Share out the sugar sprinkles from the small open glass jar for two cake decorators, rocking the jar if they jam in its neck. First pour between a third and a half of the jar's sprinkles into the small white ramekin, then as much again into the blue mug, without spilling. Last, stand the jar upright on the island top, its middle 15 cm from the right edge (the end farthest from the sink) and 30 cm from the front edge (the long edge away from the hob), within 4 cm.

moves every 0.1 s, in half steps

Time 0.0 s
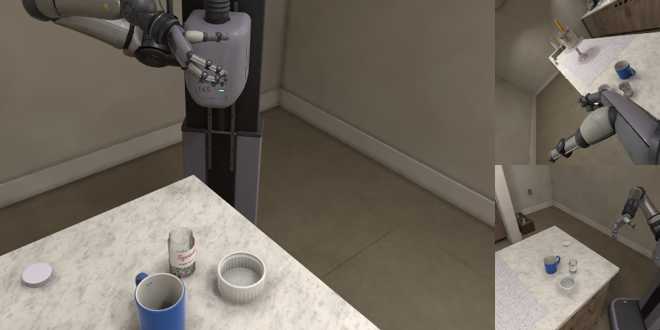C535 R493592471598517507499542409081t513490603i518589604m503590605r489590602e387586528

R503500500
R500502494498500501500
R498506483497500503500
R490516461494498508500
R484528435488498513500
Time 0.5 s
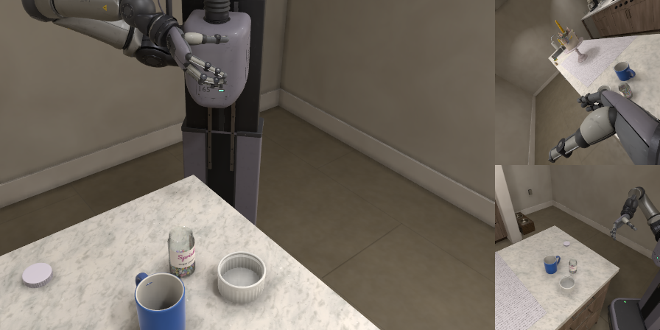C535 R492593469598518507499540408081t513490603i518589604m503590605r489590602e387587528

R476544410484498519500
R469558393480498523500
R464568384478496524500
R459578382478496524500e511540446
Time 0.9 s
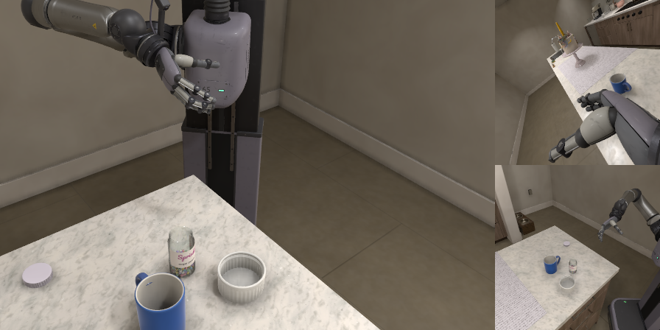C535 R487601453595529506497531405081t513490603i518589604m503590605r489590602e389589521

R458584386478496524500e511546446
R454590392478498524500e511550448
R454596397478498524500
R455602401480498523500
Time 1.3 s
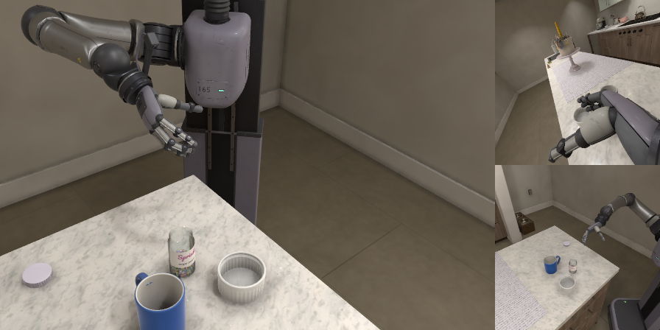C535 R480615436591542504496519402081t513490603i518589604m503590605r489590602e391597512

R455606407480498523500
R452610410480498523500
R453608417480498520500
R456602427482498518500
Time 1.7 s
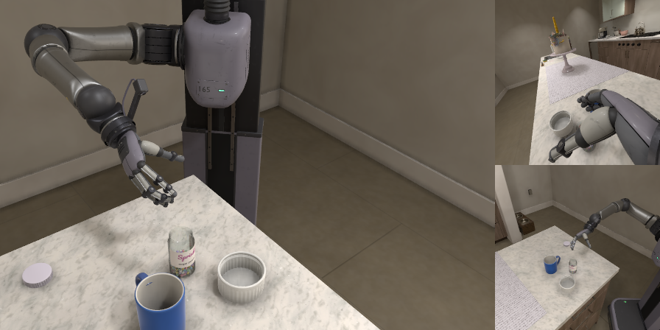C535 R472632421585552500496508400081t513490603i518589604m503590605r489590602e393606506

R463586442485498516500
R473564460488498513500
R484540475
hold
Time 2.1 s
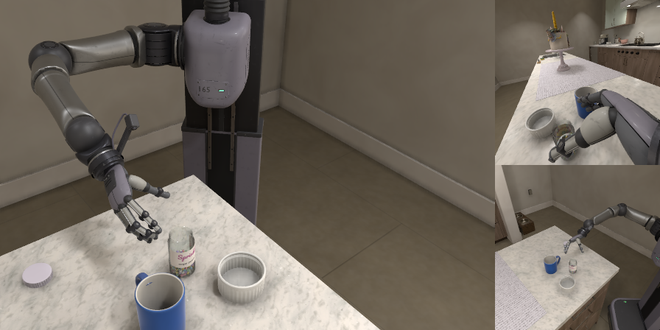C535 R467643413582558498497501400081t513490603i518589604m503590605r489590602e395613502

hold
hold
hold
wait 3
R505496503
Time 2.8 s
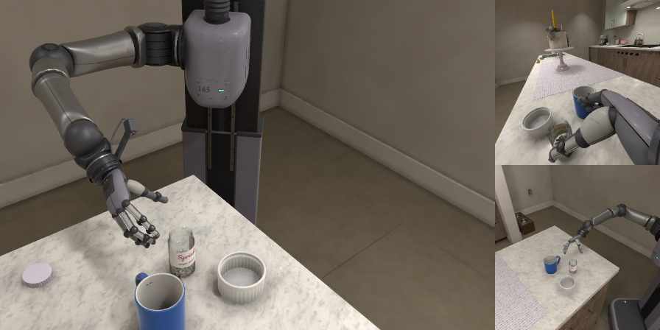C535 R467645412581558497497500400081t513490603i518589604m503590605r489590602e395613502

hold
hold
hold
hold
R504508502i500499500r500497500
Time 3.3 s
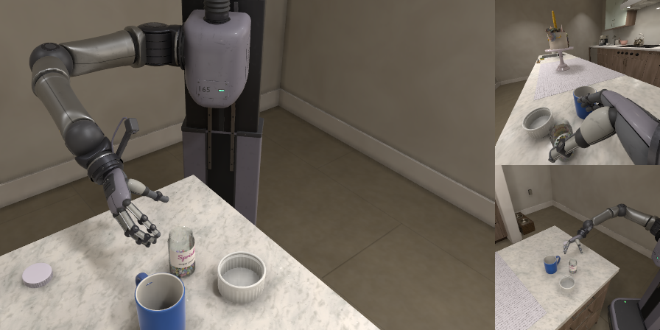C535 R467645412581558497497500400081t513490603i518589604m503590605r489590602e395613502

R507518499t500508502i500495501m500497500
R514540498t500503501i500497501
R520556496t500512503i500493502m500495500r500499500e511528488
R527568495t500499500i500501500m500499500e514534483
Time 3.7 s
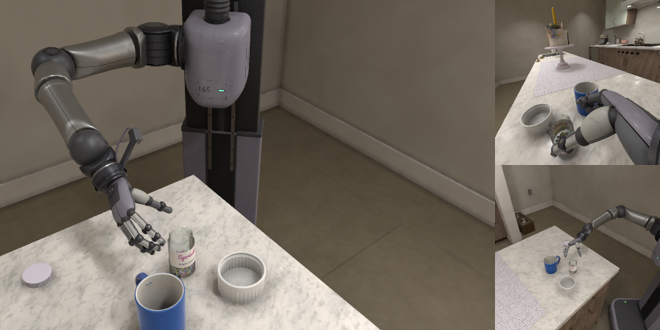C535 R469651412581558497497500400075t513497605i518583606m503586605r490587602e396615501

R531572497e520534480
R536570498i500503499e521530482
R537566500e524524479
R534556500e521522485
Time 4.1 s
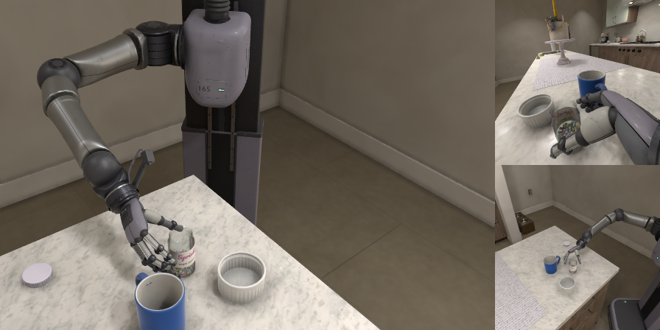C535 R474662411581558497497500400080t513493604i518586605m503586605r490587602e400620498

R530546501e518518487
R521532500e512514492
R514520501e511508491
R508510501e506506495
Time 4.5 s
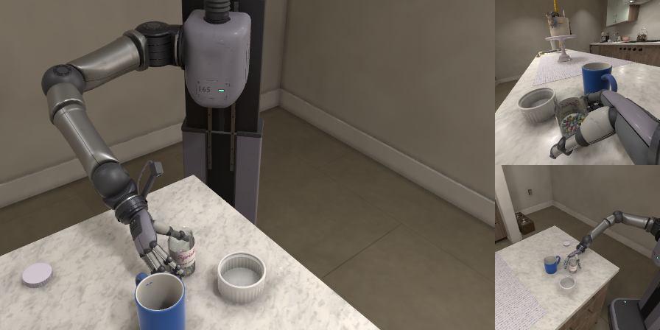C535 R477668411581558497497500400081t512493604i518586605m503586605r490587602e402623496

Re503500497
hold
hold
hold
Rt500504500i500495500m500496500r500496500
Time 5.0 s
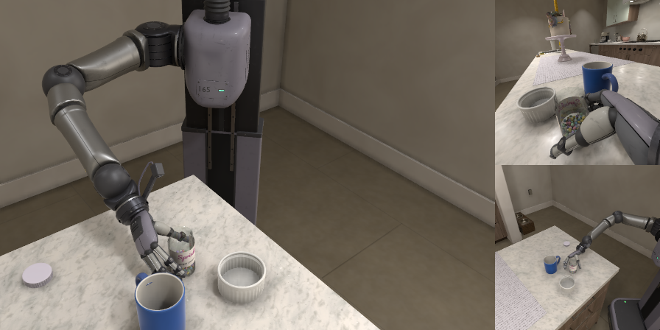C535 R477668411581558497496500400080t513493604i518586605m503586605r490586602e403623495

Rt500505500i500494500m500495500r500495500
Rt500505500i500495500m500495500r500495500
Rt500504500i500495500m500495500r500495500
Rt500505500i500495500m500495500r500495500
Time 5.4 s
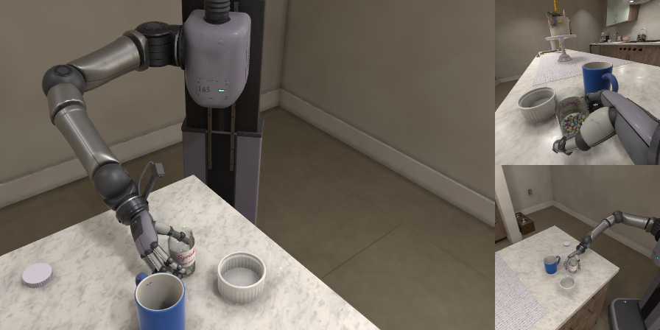C535 R477668411581558497497500400067t513499605i518578605m503580605r490580602e403623495

Ri500495500m500495500r500495500
Rt500505500i500495500m500495500r500495500
Rt500505500i500495500m500495500r500495500
Rt500505500i500495500m500495500r500495500
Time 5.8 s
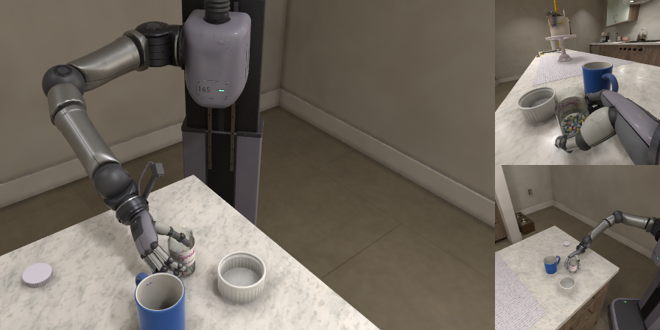C535 R477668411581558497497500400055t513505605i518572605m503574605r490574602e403623495

Rt500504500i500495500m500495500r500495500
Rt500504500i500495500m500495500r500495500
Rt500504500i500495500m500495500r500495500
Rt500504500i500495500m500495500r500495500
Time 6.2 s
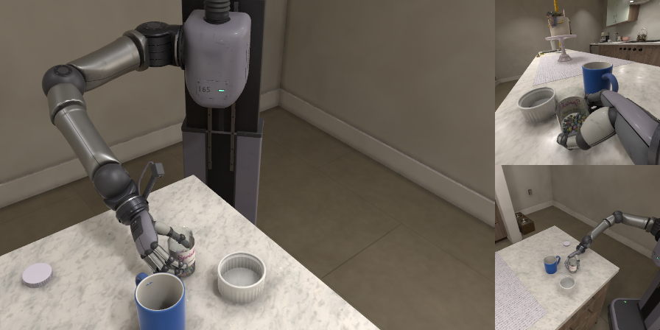C535 R477668411581558497497500400045t513509605i518566605m504568605r490567602e403623495

Rt500499500i500495500m500495500r500495500
Rt500506500i500498500m500499500r500495500
Rt501518498i500493499m500497499
Rt502530494i500488498m500495499
Rt502530493i500486497m500493498r500496499
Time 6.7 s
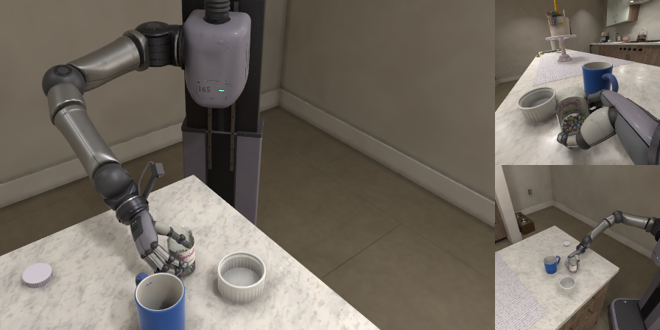C535 R477668411581558497497500400042t514511605i518564605m503566605r489565603e403623495

Rt501530492i499483496m500490498
R501490502m500489497
R504478502500502500500
R508460501504504499500e499466498
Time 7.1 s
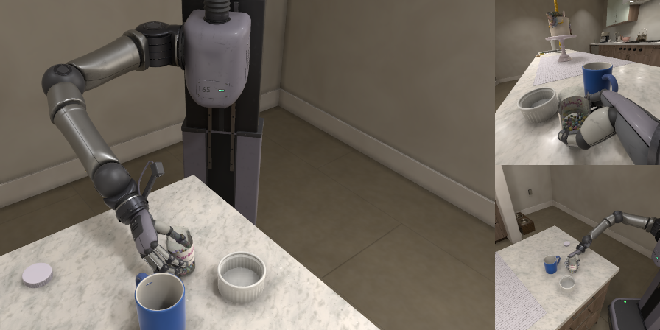C535 R477667411581558497496500400040t514512604i517564605m503566605r489565602e402622495

R514446501509508495500
R524434500516512489500
R531432500524516485500
R538436499530522480500t499528493m501489498r501495499
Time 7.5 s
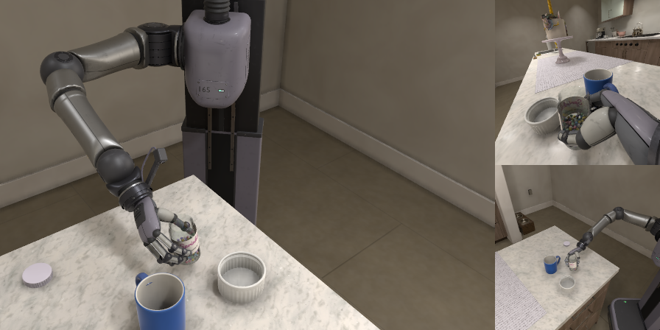C535 R480658411584555497491508401040t514512604i517564605m503566605r489565602e404613494

R543442500536524477500
R545454501537526476500t501530492i500482496r501496499
R548466501539528475500
R548480501536528474500
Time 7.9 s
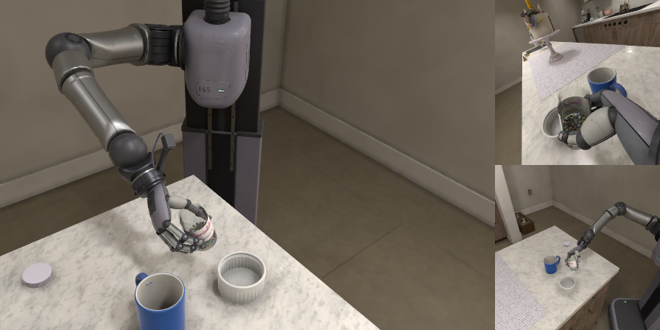C535 R487650410590544495481529406040t513512604i518564605m503567605r489566602e410602492

R550488500536528474500
R548496498536528474500
R548498498539528475500
R548500501539528475500
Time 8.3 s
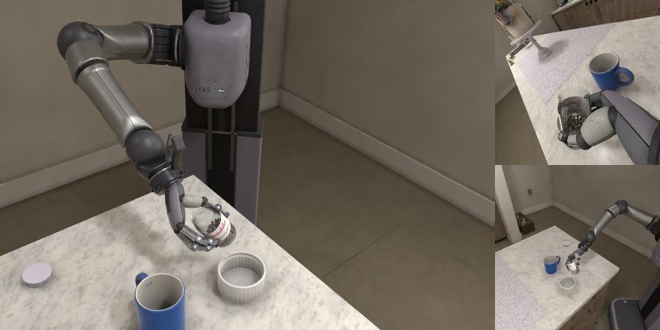C535 R495649410594533489473550418040t513512604i518564605m503567606r489566602e418596490

R548500501539528475500
R549500502538528473500
R549500502536528474500
R549500502536528474500
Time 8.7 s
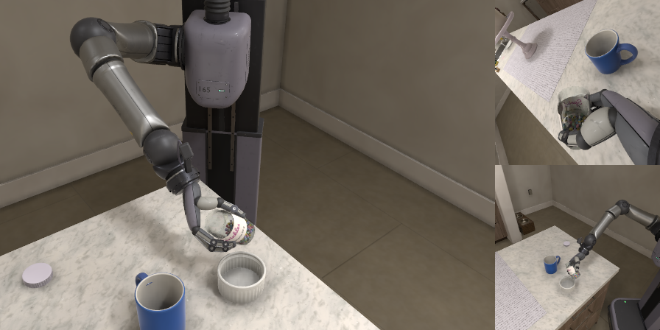C535 R502649409596522481470570435040t513512604i518564605m503567606r489566602e426593488

R551500501537526476500
R551500501539526475500
R551500501539526475500
R549504502538528473500
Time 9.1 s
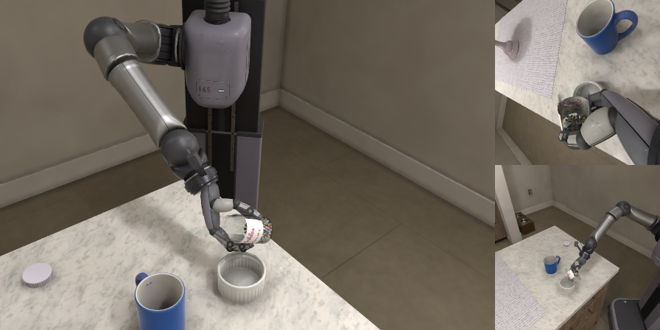C535 R510649409594514471473585456040t513512604i518564605m503567606r489566602e433592487

R549506502538528473500
R549510502538528473500
R549512502537526476500
R547514502535524476500
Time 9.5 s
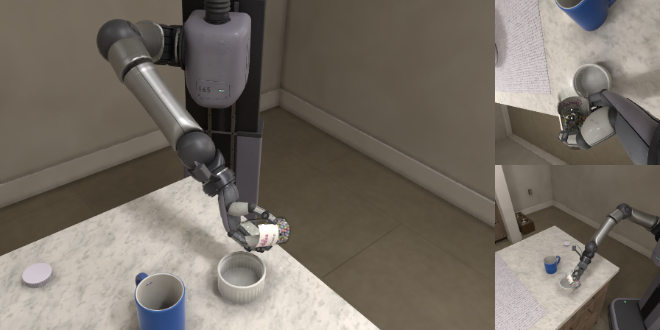C535 R516650409591509460480595475040t514512604i518564605m503567606r489566602e440593486

R542514503531522478500e529520491
R532512504524518482500
R524506503516512489500
R513504502
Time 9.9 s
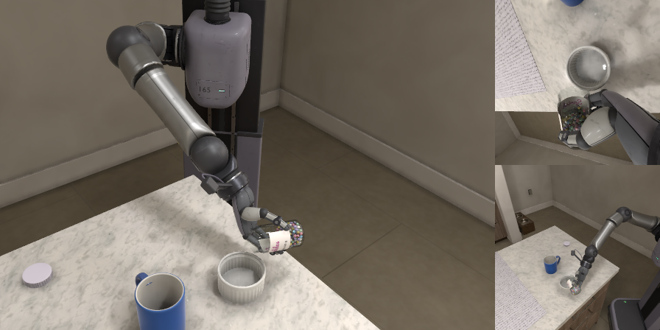C535 R522652408587506451489599493040t514512604i518564605m503567606r489566602e444596485

hold
R504498502502502499500
hold
hold
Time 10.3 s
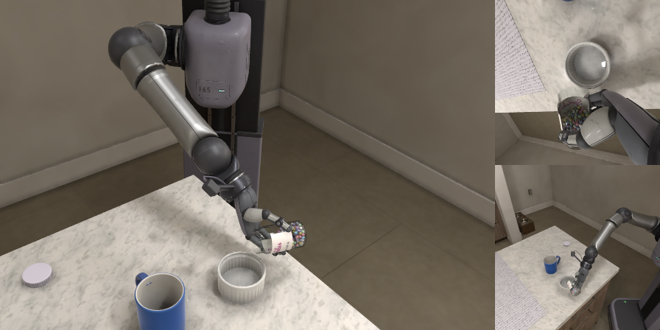C535 R523653408586506449491600496040t514512604i518564605m503567606r489566602e445596484

hold
hold
hold
hold
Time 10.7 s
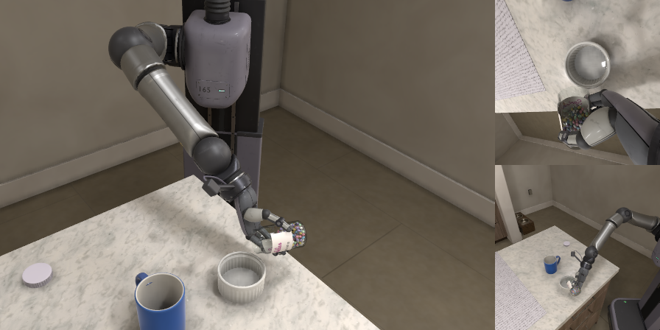C535 R523653408586506449491600496040t514512604i518564605m503567606r489566602e445596484

hold
hold
hold
hold
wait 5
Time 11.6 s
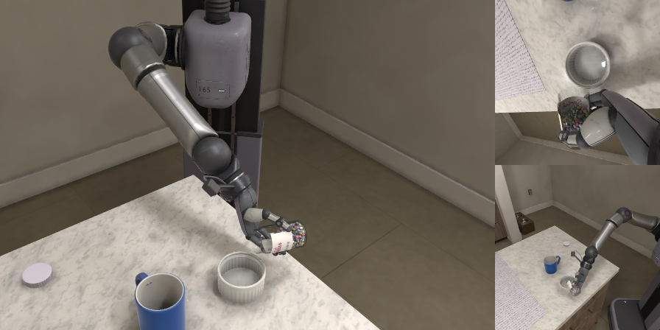C535 R523653408586506449491600496040t514512604i518564605m503567606r489566602e445596484

hold
hold
hold
hold
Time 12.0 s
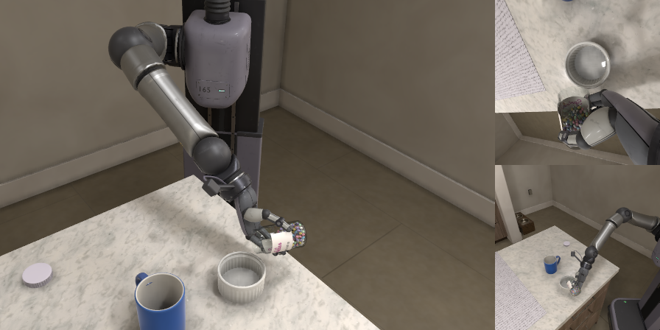C535 R523653408586506449491600496040t514512604i518564605m503567606r489566602e445596484

hold
hold
hold
hold
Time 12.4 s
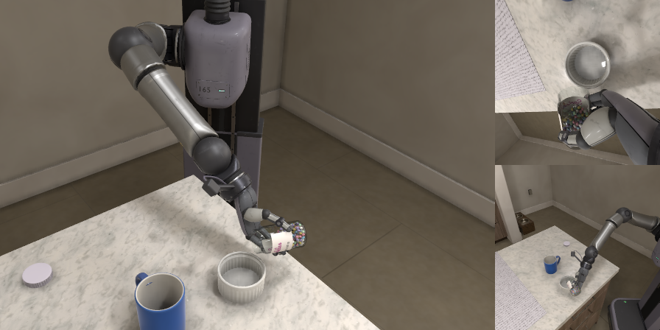C535 R523653408586506449491600496040t514512604i518564605m503567606r489566602e445596484

hold
hold
hold
hold
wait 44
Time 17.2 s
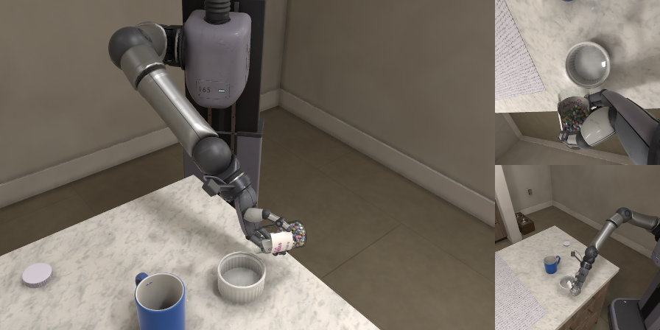C535 R523653408586506449491600496040t514512604i518564605m503567606r489566602e445596484

hold
hold
hold
hold
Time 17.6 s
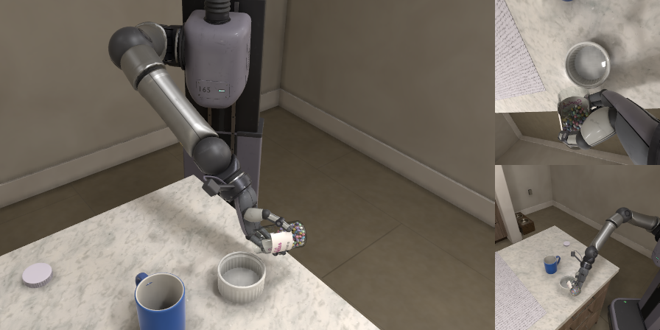C535 R523653408586506449491600496040t514512604i518564605m503567606r489566602e445596484

hold
hold
hold
hold
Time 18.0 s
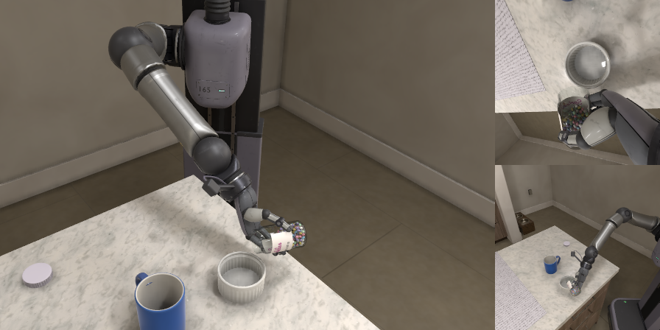C535 R523653408586506449491600496040t514512604i518564605m503567606r489566602e445596484

hold
hold
hold
hold
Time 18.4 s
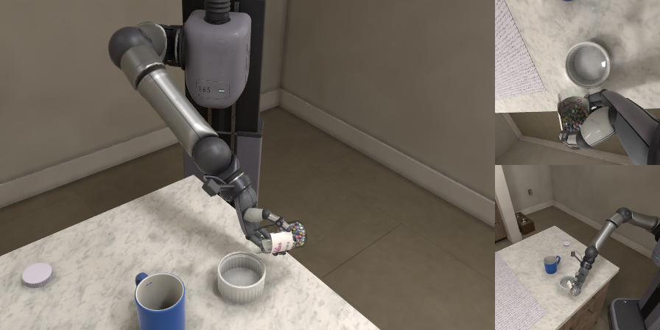C535 R523653408586506449491600496040t514512604i518564605m503567606r489566602e445596484

hold
hold
hold
hold
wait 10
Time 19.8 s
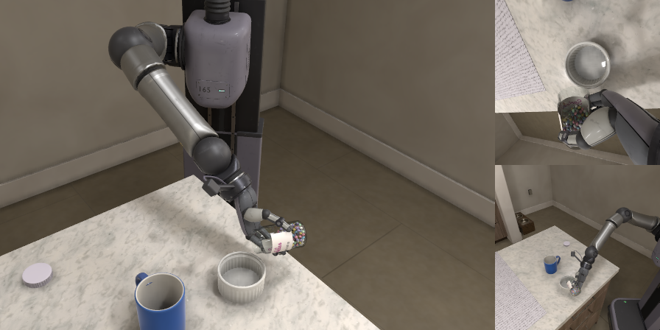C535 R523653408586506449491600496040t514512604i518564605m503567606r489566602e445596484

hold
hold
hold
hold
R500498503509498489500
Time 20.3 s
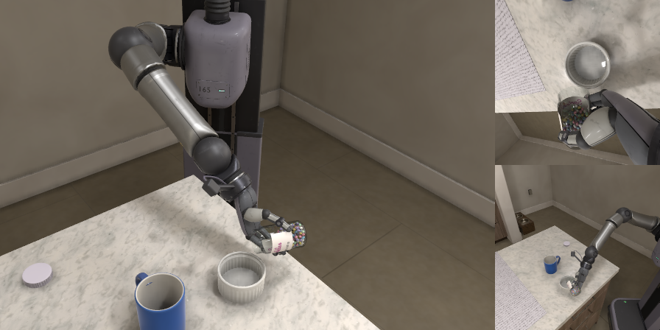C535 R523653408586506449491600496040t514512604i518564605m503567606r489566602e445596484

R498496501517498477500
R496496498525496468500
R495496497527496464500
R495498497527496461500
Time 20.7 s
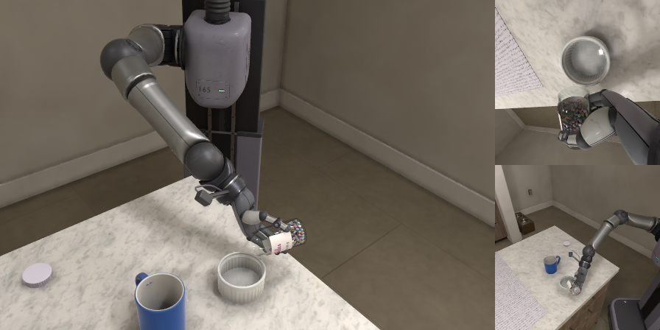C535 R523652408587499451505600507040t514512604i518564605m503567606r489566602e439603483

R493498498527494461500
R492500497527494461500
R490502495530492464500
R493502495534490479500
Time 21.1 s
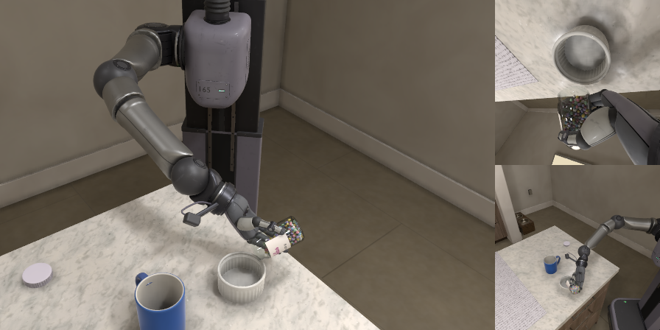C535 R522652407587489453524594523040t514512604i518564605m503567606r489566602e436614482

R498500494537484494500
R503496495538482507500
R505496496537482513500
R503494497528486511500
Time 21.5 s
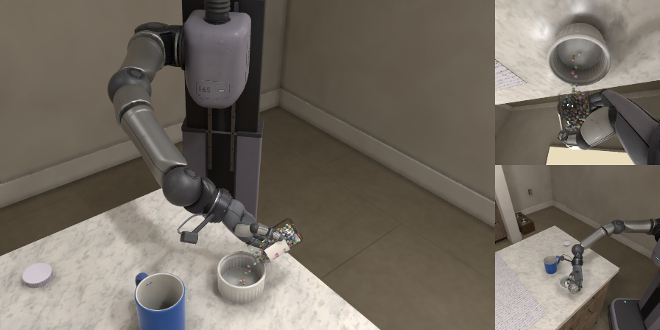C535 R522653406591497459522587544040t514512604i518564605m503566606r489566602e445617481

R501496502508496503500
R501496504488506495500
R498498507472514489500
R497498508463518484500
